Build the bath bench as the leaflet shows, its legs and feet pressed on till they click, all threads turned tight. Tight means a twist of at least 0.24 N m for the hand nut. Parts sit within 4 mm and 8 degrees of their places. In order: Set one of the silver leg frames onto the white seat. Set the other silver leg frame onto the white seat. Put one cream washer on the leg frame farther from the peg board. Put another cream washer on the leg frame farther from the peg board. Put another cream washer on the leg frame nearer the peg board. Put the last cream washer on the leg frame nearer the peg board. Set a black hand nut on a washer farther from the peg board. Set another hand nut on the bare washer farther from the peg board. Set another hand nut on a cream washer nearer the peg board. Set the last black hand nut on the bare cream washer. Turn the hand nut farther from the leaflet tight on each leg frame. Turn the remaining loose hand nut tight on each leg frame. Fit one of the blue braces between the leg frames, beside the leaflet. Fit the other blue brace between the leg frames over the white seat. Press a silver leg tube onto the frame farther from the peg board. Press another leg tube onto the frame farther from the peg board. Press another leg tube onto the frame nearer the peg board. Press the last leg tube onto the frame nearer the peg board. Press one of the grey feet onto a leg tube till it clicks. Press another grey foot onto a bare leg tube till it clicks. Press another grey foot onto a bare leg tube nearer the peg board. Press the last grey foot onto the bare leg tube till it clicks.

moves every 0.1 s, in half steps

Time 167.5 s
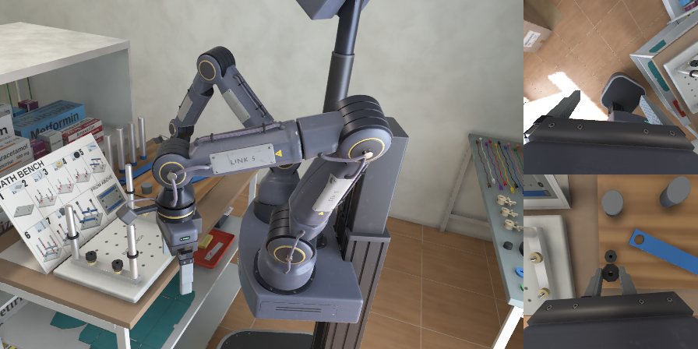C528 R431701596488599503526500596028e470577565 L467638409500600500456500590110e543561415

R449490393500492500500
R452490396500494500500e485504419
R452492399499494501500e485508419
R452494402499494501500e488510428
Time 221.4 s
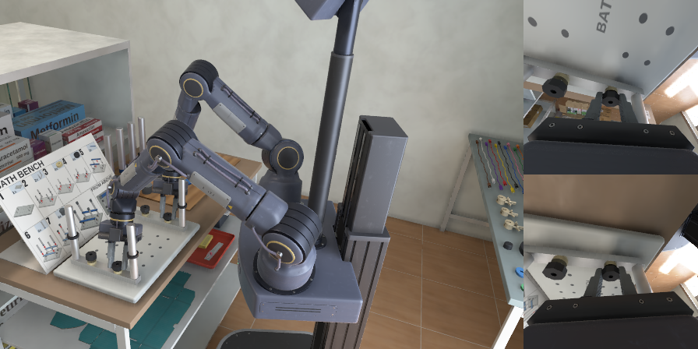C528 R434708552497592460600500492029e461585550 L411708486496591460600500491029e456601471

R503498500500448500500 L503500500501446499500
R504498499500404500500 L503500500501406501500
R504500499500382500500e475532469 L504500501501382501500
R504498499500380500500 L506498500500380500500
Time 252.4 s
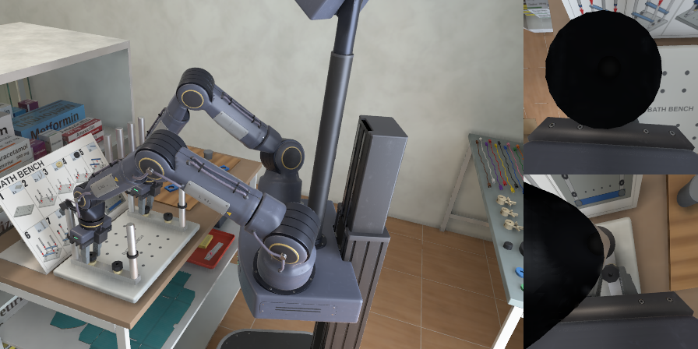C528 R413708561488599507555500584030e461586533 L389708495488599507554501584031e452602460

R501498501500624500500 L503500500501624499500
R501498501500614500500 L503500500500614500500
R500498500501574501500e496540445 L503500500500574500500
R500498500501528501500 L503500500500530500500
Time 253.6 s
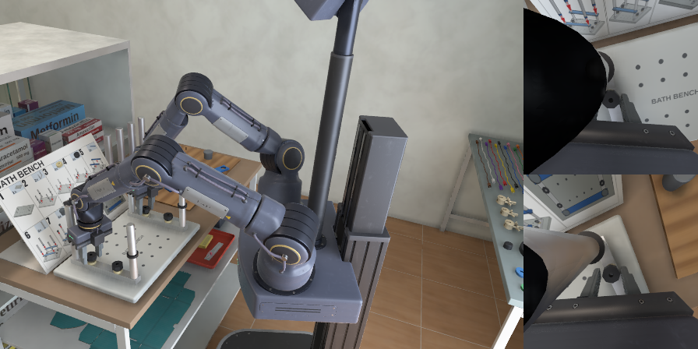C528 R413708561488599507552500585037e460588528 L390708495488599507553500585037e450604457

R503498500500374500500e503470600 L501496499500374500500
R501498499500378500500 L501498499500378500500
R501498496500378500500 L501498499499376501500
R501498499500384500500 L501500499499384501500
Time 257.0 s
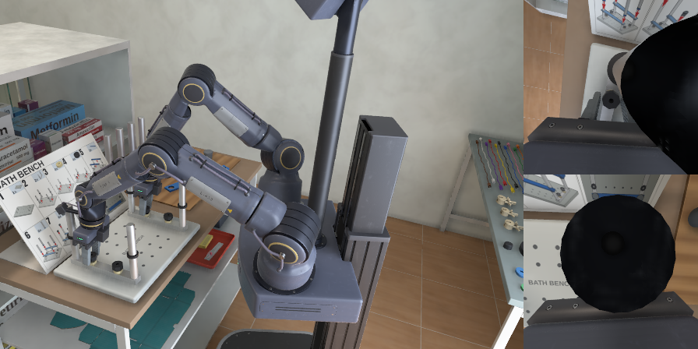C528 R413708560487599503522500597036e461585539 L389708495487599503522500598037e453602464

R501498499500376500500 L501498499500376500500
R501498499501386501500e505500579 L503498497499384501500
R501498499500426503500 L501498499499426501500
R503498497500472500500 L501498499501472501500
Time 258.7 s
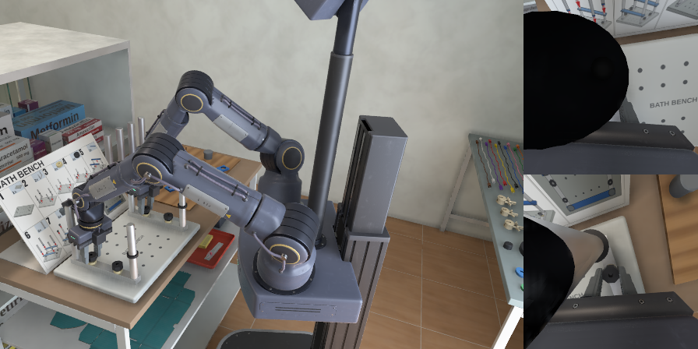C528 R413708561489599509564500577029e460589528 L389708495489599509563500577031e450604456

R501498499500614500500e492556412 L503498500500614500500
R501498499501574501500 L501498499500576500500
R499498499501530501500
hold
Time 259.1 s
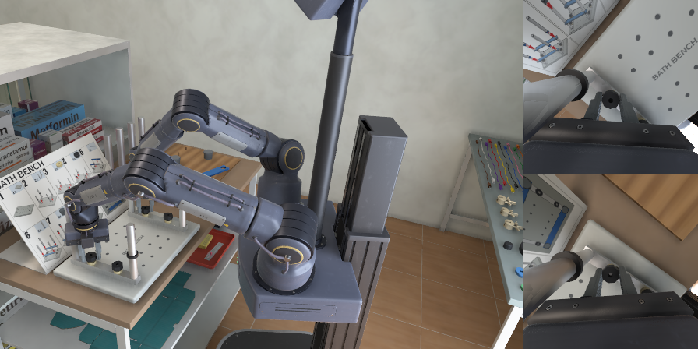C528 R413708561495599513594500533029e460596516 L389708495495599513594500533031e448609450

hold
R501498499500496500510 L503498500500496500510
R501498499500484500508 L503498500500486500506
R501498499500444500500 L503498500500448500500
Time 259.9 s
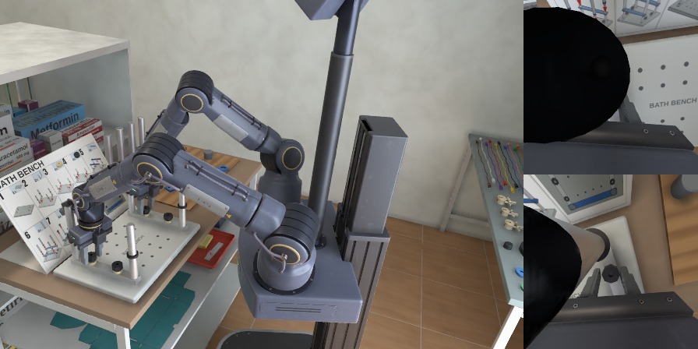C528 R413708560488599506544500590037e461587533 L390708495488599506544500590037e451603460

R501498499500376500500e505482599 L500498497500374500500
R503498497500378500500 L501498499499378501500
R501498499500384500500 L503498500499384501500
R500498500499424501500 L501498499501424501500
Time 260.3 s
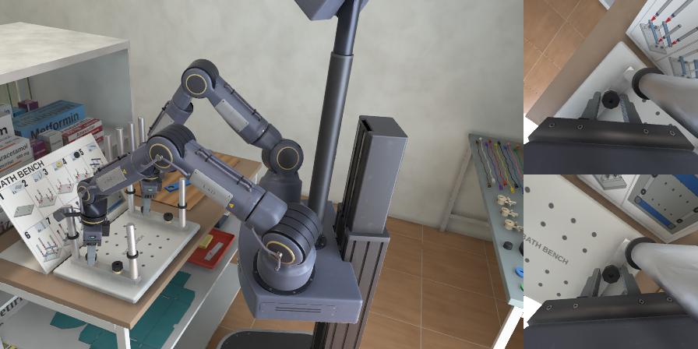C528 R413708560487599494459500591037e462584553 L389708495487599494459500591037e455603474

R501498499499472501500 L503498497501472501500
L501500496500496500500
hold
hold
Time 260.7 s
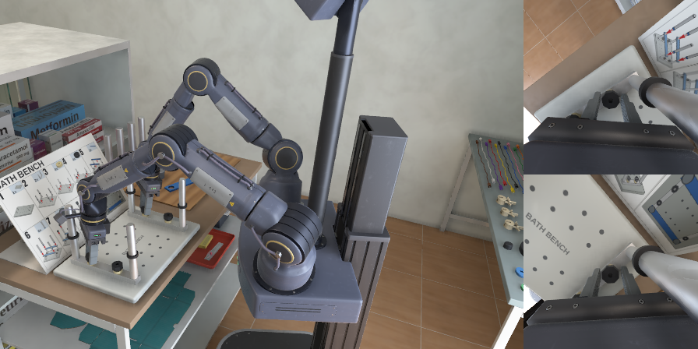C528 R413708560488599492448500585037e462584556 L389708495488599493448500585037e456604475

R503500500501504499489 L501498499500504500489
R504498499501514499500 L503498497500514500500
R501498499500554500500 L503498497500552500500
R501498499500596500500e492504426 L503498500500594500500
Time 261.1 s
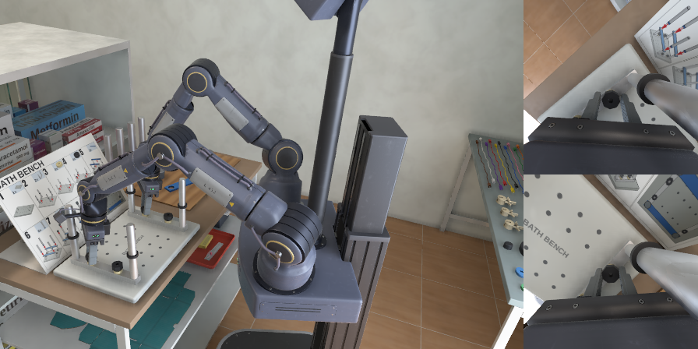C528 R413708560487599494462500592029e462584553 L389708495487599494462500592032e455603473

R500498500500618500500 L501498499500618500500
R500498500500622500500 L503498500501624499500
R501498501500624500496 L503498500501626499494
R501498501501622501500 L503498500500622500500
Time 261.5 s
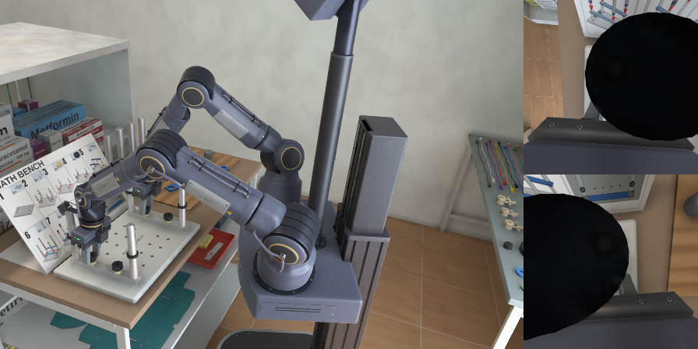C528 R413708561488599505544501590029e461587533 L389708495487599506544500590031e451603460

R501498501501624501500e493552392 L503498500500624500500
R500498500500614500500 L503498500500614500500
R500498500500574500500 L503498500500576500500
R500498500503530500500
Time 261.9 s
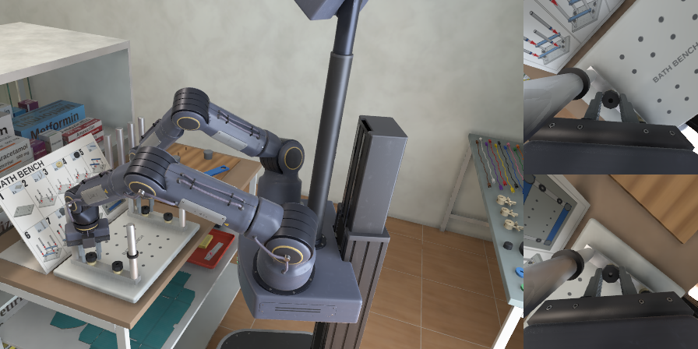C528 R413708561495599512594500535029e459596517 L389708495495599513594500535031e448608450

R503498500
R503498500500500500500
hold
hold
R503498500500496500510 L503498500500498500510
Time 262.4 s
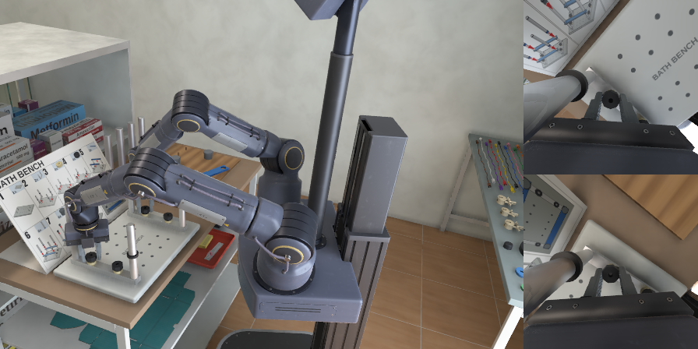C528 R413708561495599513594500533029e459596516 L389708495495599513594500533031e448608450

R501498499500486500508 L503498500500486500506
R501498499500448500500 L503498500500446500500
R503498500500406500500 L501498499500406500500
R503498500500382500500 L500498500500384500500
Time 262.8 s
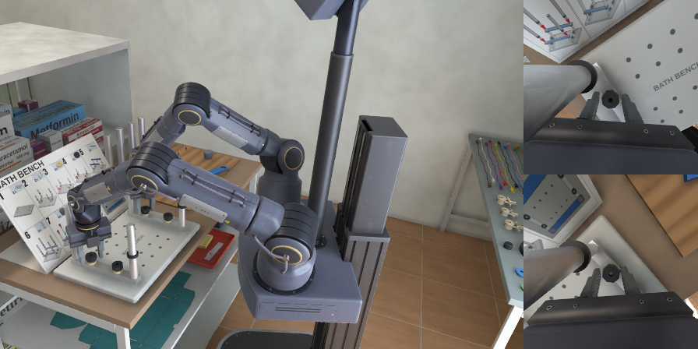C528 R413708560491599511578500563037e460591522 L390708495491599511578500563040e449605454

R500498500500374500500 L500498500500376500500
R500498500500378500500e503474598 L501498499500378500500
R501498499500380500500 L500498497499378501500
R503498497500376500500 L500498497499374501500
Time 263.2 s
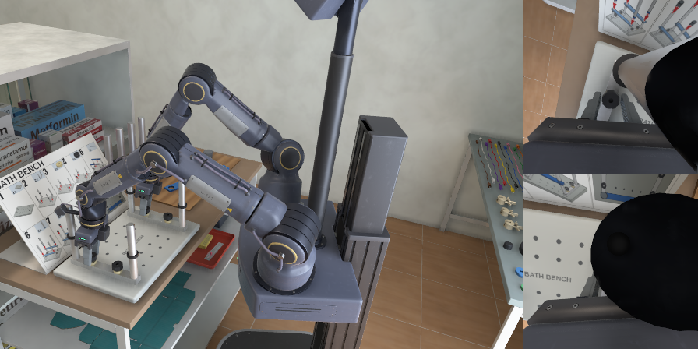C528 R413708560486599500500500600037e461584543 L389708495486599500500500600037e454602467

R501498499500386500500 L501498499501386501500
R501498499500426500500 L503498497501426501500
R501498499500472500500 L503498497500472500500
L503498497
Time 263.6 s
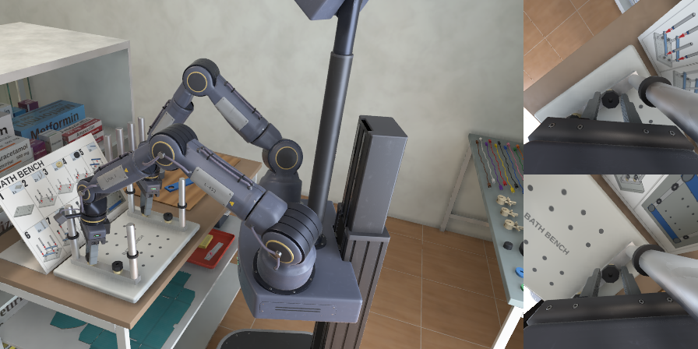C528 R413708560488599493448500585037e462584555 L389708494488599493448500585037e456604475

R501498499500500500500 L501498499500500500500
hold
R501498499500500500489 L501500499500500500489
R503498497500504500500 L501500499500504500500
R501498499500514500500 L501498499500514500500
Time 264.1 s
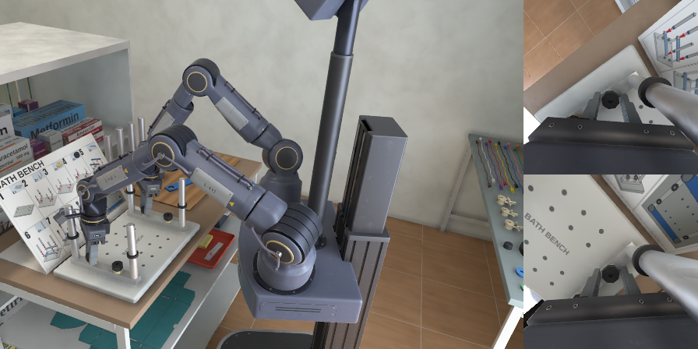C528 R413708560488599493450500586032e462584555 L389708495488599493450500586036e456604475

R503498500500554500500 L501498499500552500500
R503498500500594500500e492504426 L503498500501594501500e485490445
R503498500500618500500 L503498500500618500500
R503498500500622500495 L503498500501624499494
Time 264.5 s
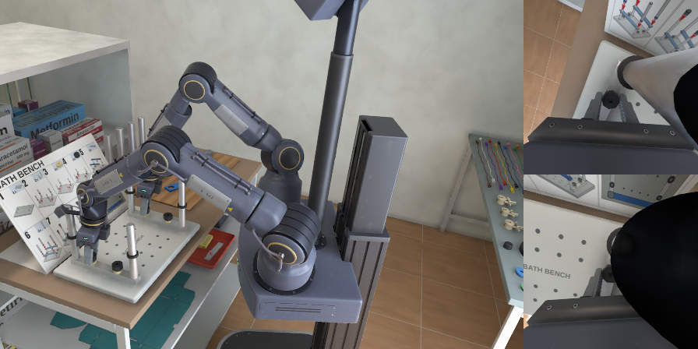C528 R413708561486599501513501599030e461584543 L389708495486599501513500599031e453602467

R503498500500624500500 L503498500501624499500
R503498500501624499500 L503498500500624500500
R501500501501622499500 L503498500500622500500
R501498501501612501500 L503498500500614500500
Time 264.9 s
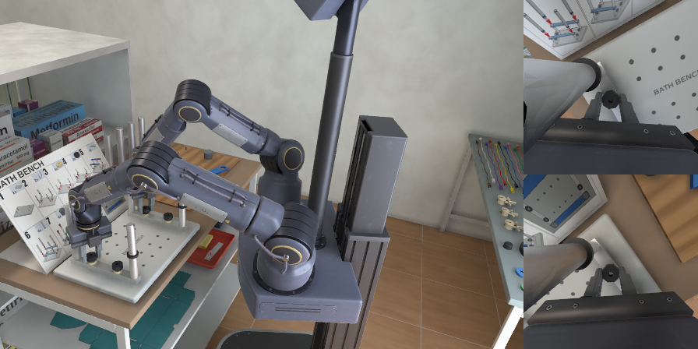C528 R413708561492599510579500562029e460591522 L389708495491599511579500562031e449606453

R500498500501574501500e495540443 L503498500500574500500
hold
hold
L501498499500500500500
hold
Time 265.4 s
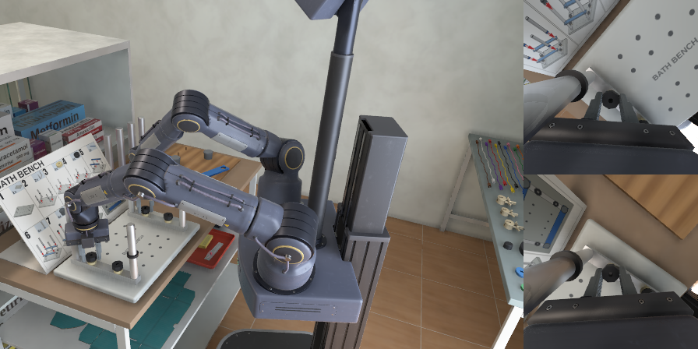C528 R413708561495599513594500533029e459596515 L389708495495599513594500533031e448609450

R501498501501500501510 L501498499500500500510
R501498501500498500508 L501498499500498500506
R501498501501486499500 L501498499500488500500
R501498501500446500500 L501498499500448500500
R500498500500404500500 L503498500500404500500
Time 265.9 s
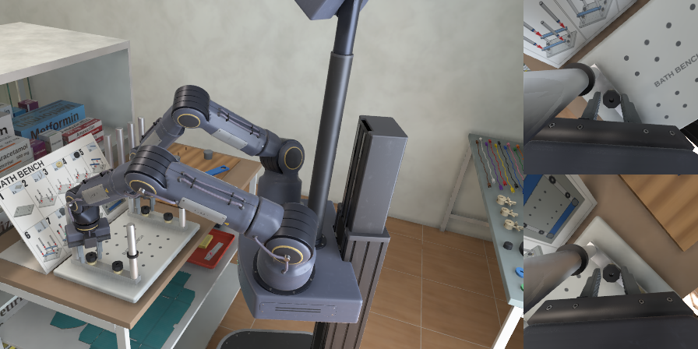C528 R413708561492599511584500555037e460594518 L389708494492599511584500555037e448607451

R503500500500382500500 L503498500500382500500
R501500499500376500500 L503498500500376500500
R501498499500378500500 L501498499500378500500
R501496499500378500500 L501498499501376501500
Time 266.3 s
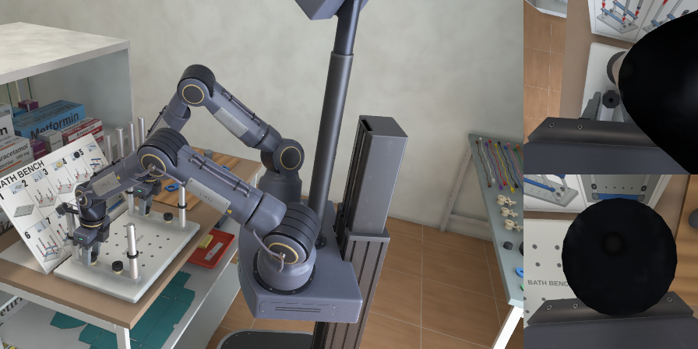C528 R413708560486599501511500599037e461585538 L389708495486599502511500599037e452602463

R503498497500378500500e505492591 L501498499500378500500
R501498499499386501500 L501498499500386500500
R501498499499428501500 L501498499499428501500
R501498499501472501500 L501498499499472501500
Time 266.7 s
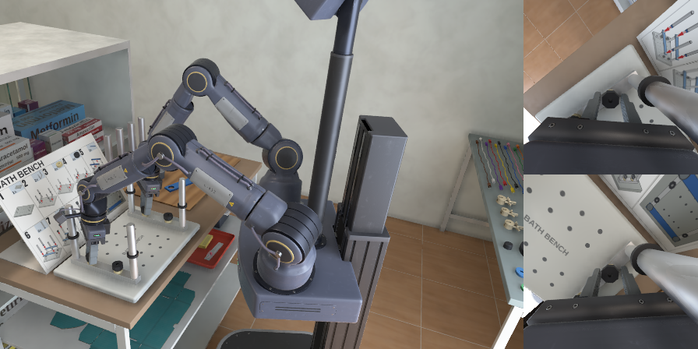C528 R413708561488599492450501587037e462584555 L389708495488599493450500587037e455604475

hold
R503498497500500500500
hold
hold
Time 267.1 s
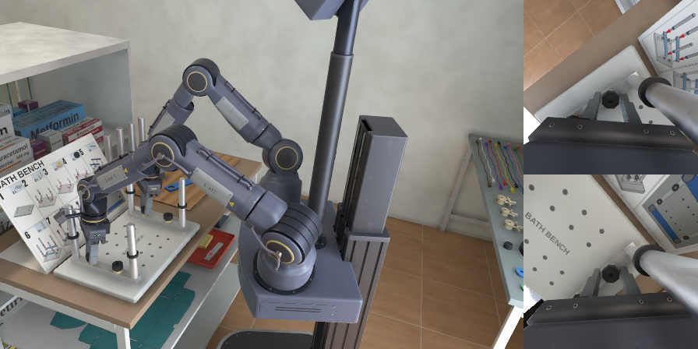C528 R413708560488599492448500585037e462584555 L389708495488599492448500586037e456604475

R501498499500504500489 L503500497500502500489
R501498499500514500500 L503500497500512500500
R501500499500552500500 L501498499501552499500
R501500499500594500500e492504424 L501498499501596499500
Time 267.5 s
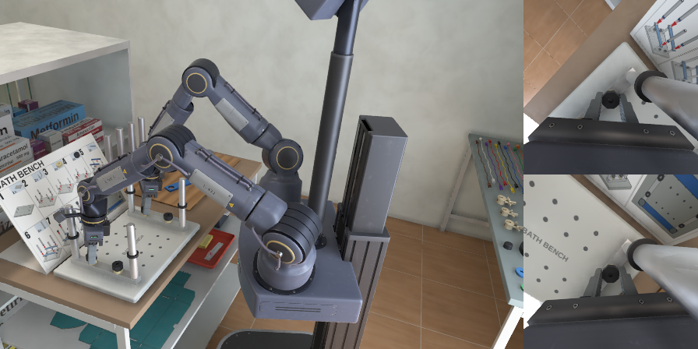C528 R413708560486599495470500595030e462584552 L389708495487599496470500595030e455603473

R503500500501618499500 L501498499500618500500
R503500500501624499495 L503498500501622501500
R503500500500626500500 L503498500500626500495
R503500500500622500500 L503498500500622500500
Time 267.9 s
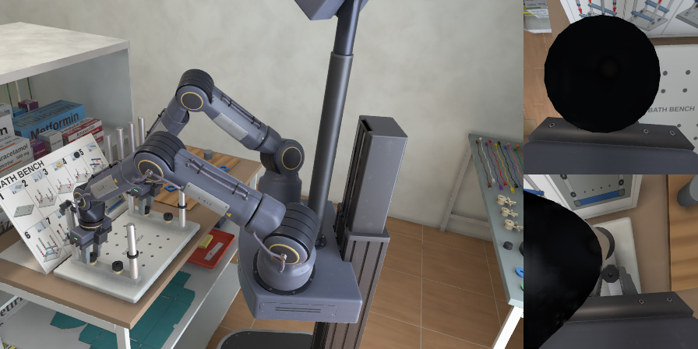C528 R413708561488599507554500584030e460587532 L389708495488599507554500584030e451603460

R503500500500622500500 L503498500500622500500
R501498499501618501500 L503498500500616500500
R501498499501576501500 L501498499500576500500
R501498499500530500500 L501498499500532500500
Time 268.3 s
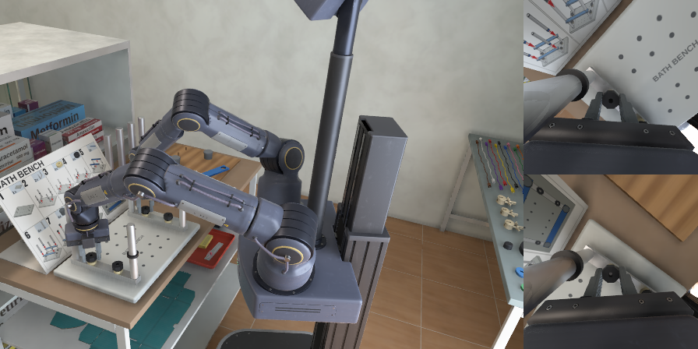C528 R413708561495599513594500533029e460596516 L390708495495599513594500534030e448608450

hold
hold
R501498499500496500510 L503498500500496500510
R501498499500486500507e499500501 L501498499500486500507
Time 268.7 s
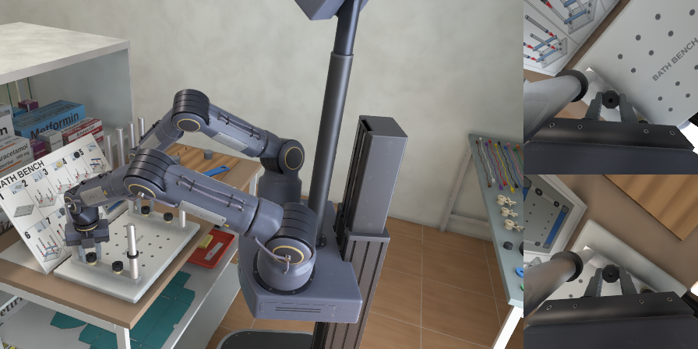C528 R413708561495599513594500534029e460596516 L390708495495599513594500535030e448609450

R501498499500446500500 L501498499500446500500
R501498499500404500500 L501498499500404500500
R501498501500382500500 L503498500500382500500
R501498501500378500500 L501498501500378500500
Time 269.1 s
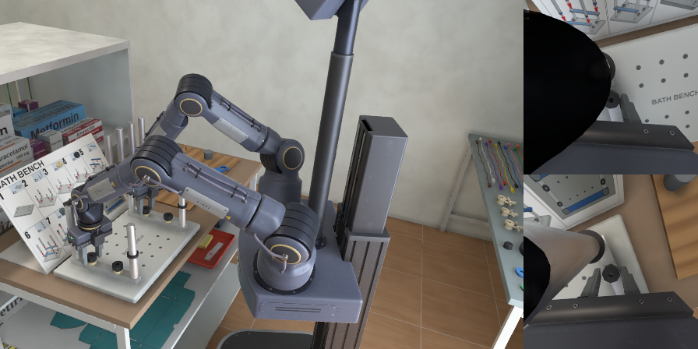C528 R413708560488599507552500585036e460589527 L390708495488599508552500585037e450604456

R500498500500378500500 L500498500500378500500
R501498499500378500500e505482596 L501498499500378500500
R501500499500376500500 L503498497499376501500
R501498499500384500500 L503498497499382501500
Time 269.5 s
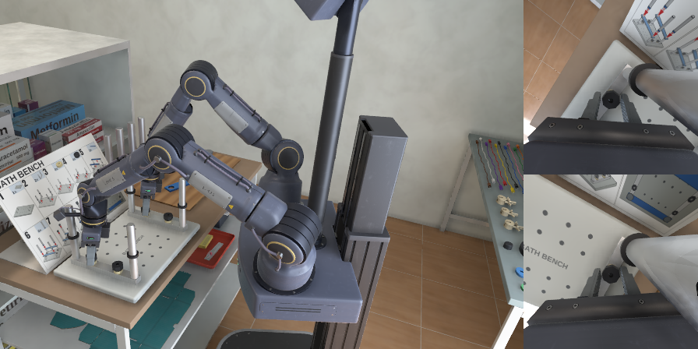C528 R413708560487599497478500598036e461584548 L389708494487599497478500598037e454603471

R501496499500426500500 L501498499500426500500
L501498499
hold
L503498497500500500500
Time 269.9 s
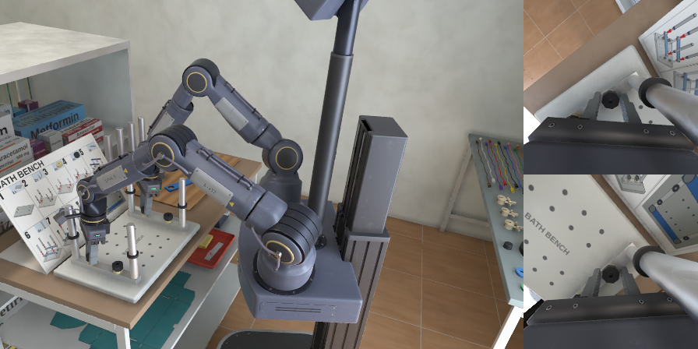C528 R413708560488599493448500585036e462584554 L389708494488599493448500585037e456604475

R503500500
hold
R501498499500500500490 L501500499501502501489
R501498499500502500500 L501500499501504501500
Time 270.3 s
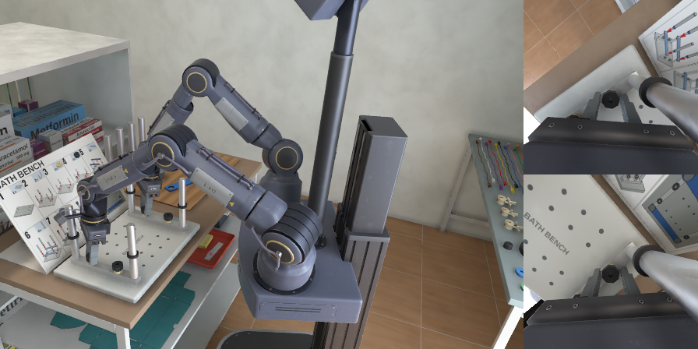C528 R413708560488599493448500586036e462584554 L389708495488599493448500586037e456604475

R501498499500512500500 L501498499500512500500
R503498500500554500500 L501498499500552500500
R501498499500596500500e492504426 L501498499500596500500
R501498499501616501500 L501498499500616500500
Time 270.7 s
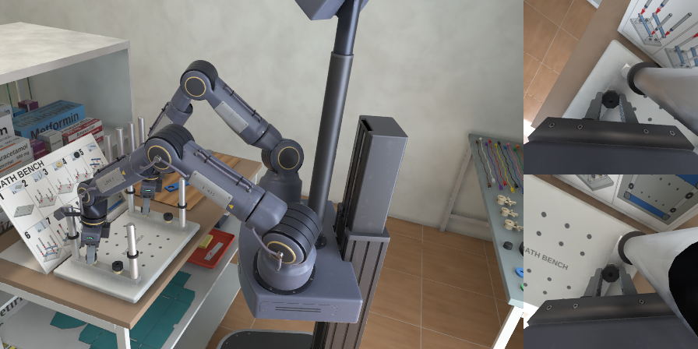C528 R413708561487599499492500600029e461584547 L389708495486599499492500600029e454602470

R500498500501622501500 L501500499500622500500
R500498500500624500496 L501500499500624500500
R500498500500624500500 L503500500500624500500
R501498501500624500500e494554397 L503500500500624500500
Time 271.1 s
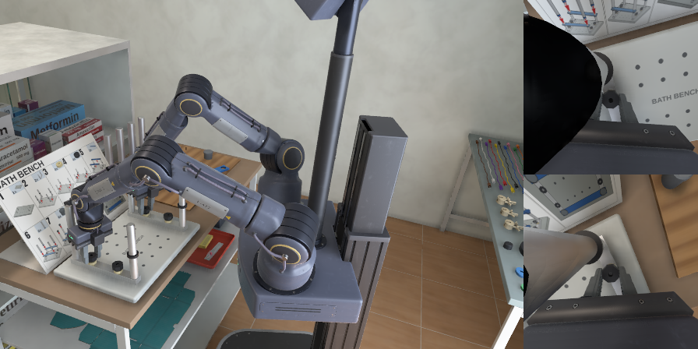C528 R413708561491599509572500570029e460589527 L390708495490599510571500570029e450604456

R501498501501614501500 L503500500500614500500
R500498500501572501500 L501498499500572500500
R500498500501530501500 L501498499500532500500
hold
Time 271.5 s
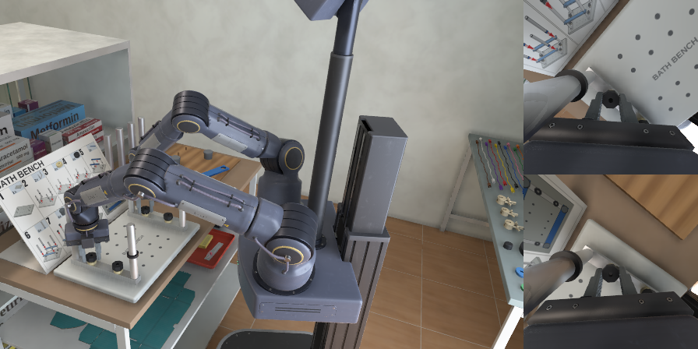C528 R413708561495599513594500533029e460596515 L390708495495599513595500533029e448609450

hold
R501498501500500500500
hold
R501498501500498500510 L503498500500498500510
R501498501500496500508 L501498499500494500508
R501498501500470500500 L501498499500468500500
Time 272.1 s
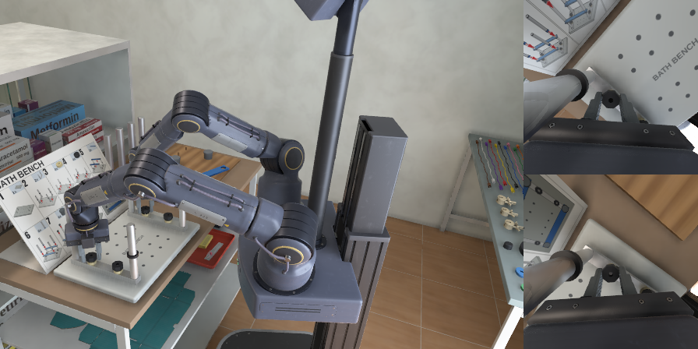C528 R413708561495599513593500536029e460596515 L389708494495599513593500536038e448609450

R500498500500424500500 L501498499500424500500
R501500499500388500500 L501498501500390500500
R503500500500376500500 L503498503500378500500
R503498500500376500500 L500498500500376500500
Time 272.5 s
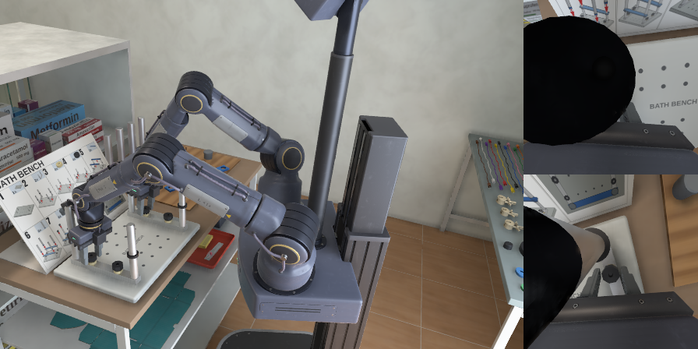C528 R413709561488599506543500590037e460588530 L389708495488599506543500590037e451604458

R501498499500378500500e503476595 L501498499500378500500e516494562
R500498497500378500500 L501498499500376500500
R501498496500376500500 L503500497499376501500
R501498499500402500500 L501498499499402501500
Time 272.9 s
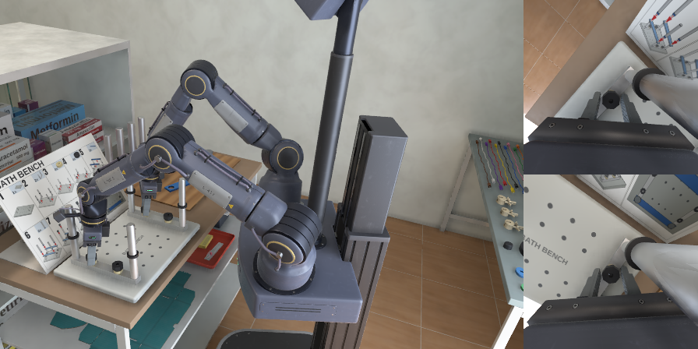C528 R413708560487599496468500595037e461584550 L389708494487599495469500595037e455603472

R503498500500450500500 L503498500501448501500
R503498497500488500500
L501500496500500500500
hold
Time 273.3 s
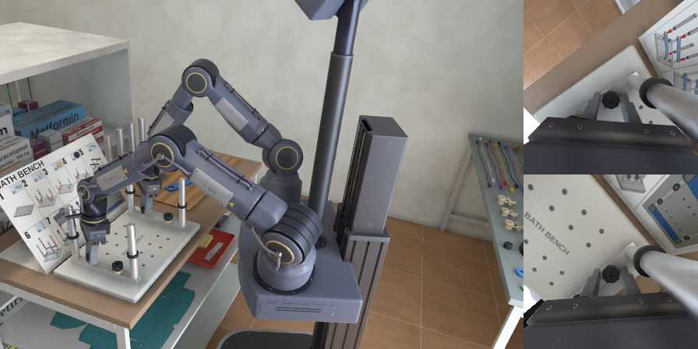C528 R413708560488599493448500585037e462584554 L389708494488599493448500585037e455604475

hold
R501498499500502500489 L504498499500504500489
R501498499500512500500 L503498500500514500500
R501498499500554500500 L501498499500552500500
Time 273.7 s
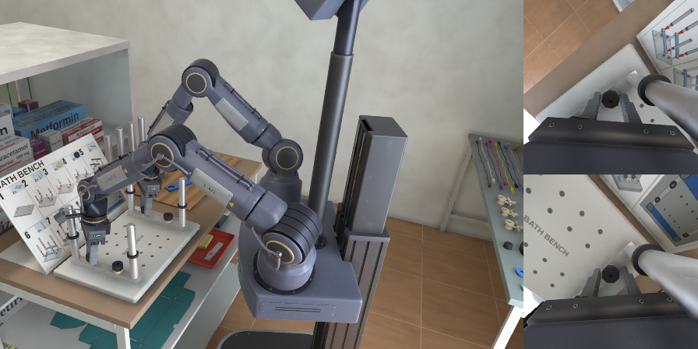C528 R413708560488599493455500589037e462584554 L389708495488599493455500589031e455604474

R503500500500596500500e494504428 L501500499500594500500
R501498499501616501500 L501498499500618500500
R501498499501622501500 L501500499501624499500
R503498500500622500500 L501500499501620499495
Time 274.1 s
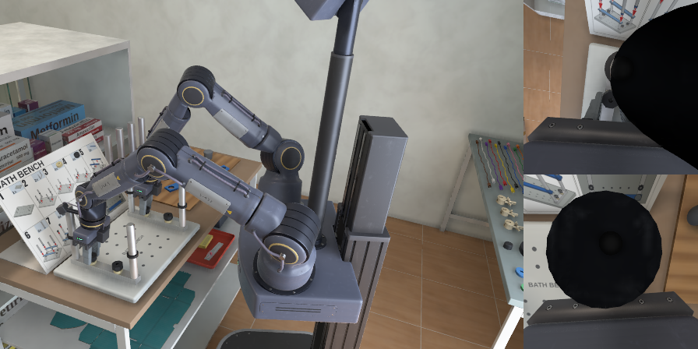C528 R413708561487599505535500594030e461586537 L389708495487599505535500594030e452603463

R503500500500622500500 L503500500500622500500
R503500500500620500500e493554398 L503500500500622500500
R503498500500614500495 L503498500500616500500
R501498499500576500500 L503498500500576500500
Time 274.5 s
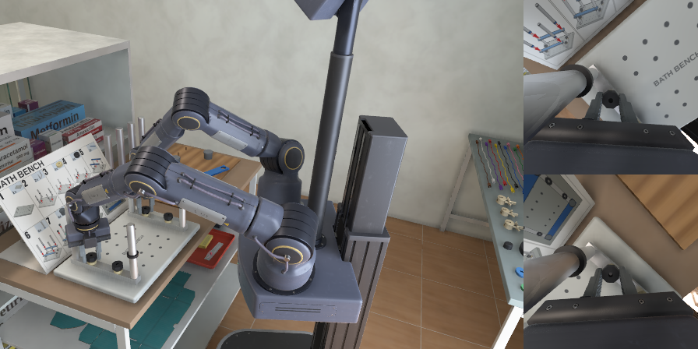C528 R413708561495599513592500538030e460595517 L390708495495599513592500538029e448608451

hold
hold
hold
hold
R500498500500496500510 L503498500500498500510
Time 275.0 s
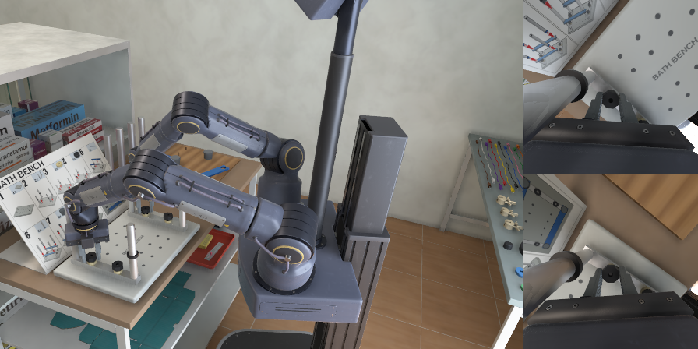C528 R413708561496599513594500533030e459597515 L390708495496599513594500533029e448609450

R500498500500486500507 L501498499500486500508
R500498500500448500500 L501498499500446500500
R500498500500406500500 L501498499500404500500
R501498499500382500500 L501498499499384501500
